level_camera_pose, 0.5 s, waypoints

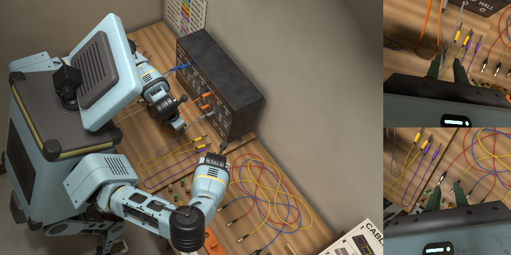R 150 1344 669, 7 93 37, 97 1 -23, 30. L 15 1363 879, 26 94 20, 60 1 -80, 29. Base. Camera 1519, 4 84 54, 100 -5 0
R538836417507593537597501477030 L504841470526594520560501420029 B500500500

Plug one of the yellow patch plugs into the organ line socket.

L520857473542584533562501421029
